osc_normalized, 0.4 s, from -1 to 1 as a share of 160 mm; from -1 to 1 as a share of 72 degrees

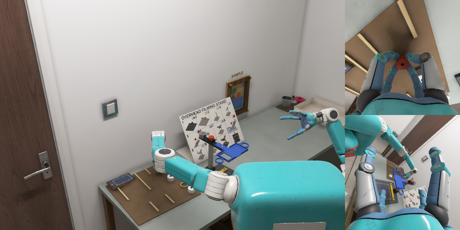R 391 -106 404, -28 96 -7, 96 28 1, 126, tips 0 -73 123, 72 0 123, 0 72 123, -72 0 123. L 566 528 39, 0 0 -100, 75 -66 0, 21, tips 0 17 122, 17 0 122, 0 -17 123, -18 0 122. Base. Camera -1064 450 1253, 88 0 -47, -1 -100 -3

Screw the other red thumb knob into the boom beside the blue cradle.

[0.000, 0.000, 0.000, 0.000, 0.000, 0.000, -1.00, 0.000, 0.000, 0.000, 0.000, 0.000, 0.000, 0.000, 0.000, 0.000, 0.000, 0.000, 0.000, -0.054, -0.167, 0.268, 0.035, -0.119, 0.167, 0.90, 0.000, 0.000, 0.000, 0.000, 0.000, 0.000, 0.000, 0.000, 0.000, 0.000, 0.000, 0.000, 0.000, 0.000, 0.000]
